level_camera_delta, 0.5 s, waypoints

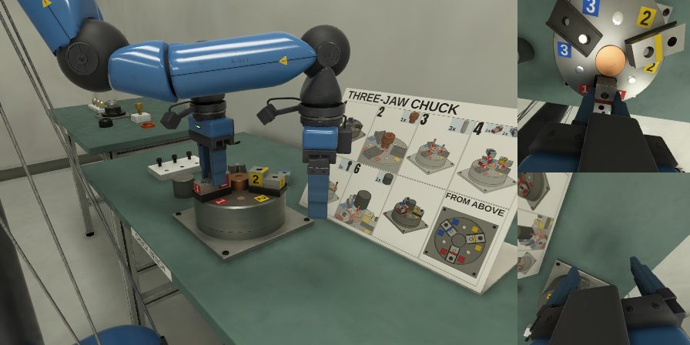R 91 255 555, 0 100 0, -20 0 -98, 94. L -100 273 704, 0 100 -1, 59 0 -81, 32. Base. Camera 398, -1 35 93, 100 3 0

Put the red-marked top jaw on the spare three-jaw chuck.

R500500500 L499499501500500500513 B500500500
